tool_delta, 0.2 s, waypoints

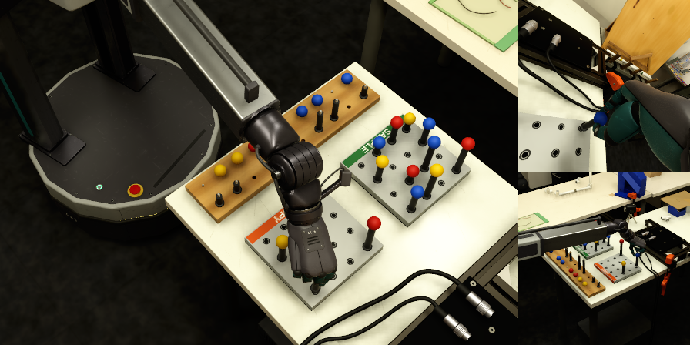R 96 1123 485, 0 100 0, 27 0 -96, 5, tips 16 30 122, 16 66 123, 7 33 70, -8 29 64, -17 31 57. Base. Camera 1239, -1 85 53, 100 1 0

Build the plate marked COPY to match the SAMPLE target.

R501499504500500500495t501510497i501492499m500500500r500500499l501500501 B500500500
